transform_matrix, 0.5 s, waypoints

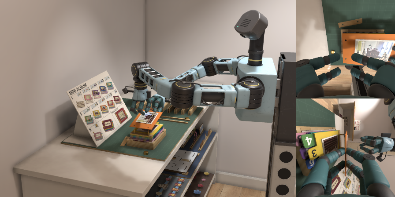R 534 -37 956, 14 96 -22, 1 22 98, 0, tips 19 -5 131, 19 6 130, -19 6 131, -19 -5 130. L 555 108 989, 0 -1 -100, -16 -99 1, 21, tips 19 19 109, 19 -18 109, -19 -18 109, -19 19 109. Base. Camera 139 1849 1669, 20 -93 -32, -98 -21 0
right matrix: -0.989 0.015 0.145 0.534 0.144 0.220 0.965 -0.037 -0.018 0.975 -0.220 0.956; gripper: 0.000; thumb: 0.019 -0.005 0.131; index: 0.019 0.006 0.130; middle: -0.019 0.006 0.131; ring: -0.019 -0.005 0.130
left matrix: 0.988 -0.157 0.000 0.555 -0.157 -0.988 -0.006 0.108 0.001 0.005 -1.000 0.989; gripper: 0.021; thumb: 0.019 0.019 0.109; index: 0.019 -0.018 0.109; middle: -0.019 -0.018 0.109; ring: -0.019 0.019 0.109
base: 0.000 0.000 0.000

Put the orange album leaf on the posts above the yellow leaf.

right matrix: -0.989 0.014 0.145 0.532 0.145 0.217 0.965 -0.038 -0.018 0.976 -0.217 0.944; thumb: 0.019 0.019 0.116; index: 0.019 -0.032 0.099; middle: -0.019 -0.032 0.101; ring: -0.019 0.029 0.102
left matrix: 0.988 -0.157 -0.001 0.555 -0.157 -0.987 -0.013 0.108 0.001 0.013 -1.000 0.988
base: 0.000 0.000 0.001
